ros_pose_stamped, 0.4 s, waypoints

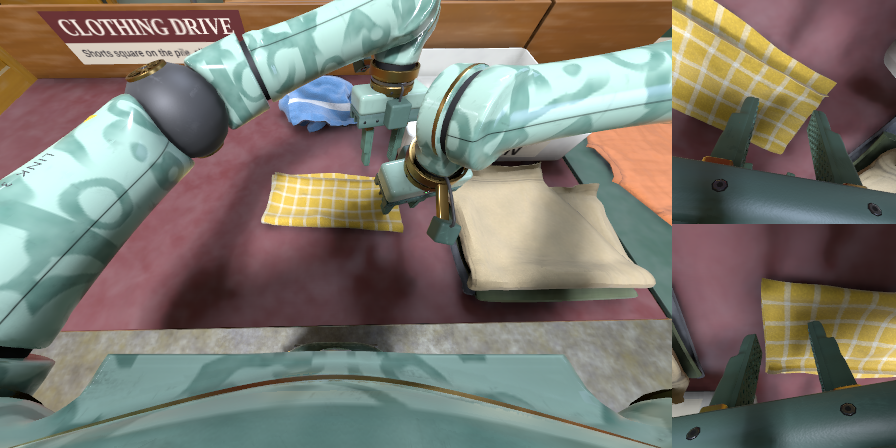R 416 -112 70, 20 3 -98, -26 97 -2, 40. L 518 -83 84, -18 0 -98, 26 -96 -5, 43. Base. Head 0 62. Camera 199 0 404, 47 0 -88, 0 -100 0
right_pose: {position: {x: 0.4162, y: -0.1125, z: 0.0698}, orientation: {x: -0.130, y: 0.986, z: 0.001, w: 0.104}}
right_gripper: {position: 0.0403}
left_pose: {position: {x: 0.5175, y: -0.0826, z: 0.0840}, orientation: {x: -0.987, y: -0.132, z: 0.091, w: 0.013}}
left_gripper: {position: 0.0426}
base: {forward: 0.0000, left: 0.0000, turn_left: 0.000}
head: {pan: 0.001, tilt: 1.083}

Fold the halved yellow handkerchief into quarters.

right_pose: {position: {x: 0.4167, y: -0.1132, z: 0.0668}, orientation: {x: 0.020, y: 0.993, z: 0.006, w: 0.119}}
left_pose: {position: {x: 0.5035, y: -0.1102, z: 0.0630}, orientation: {x: -0.994, y: 0.019, z: 0.109, w: 0.014}}
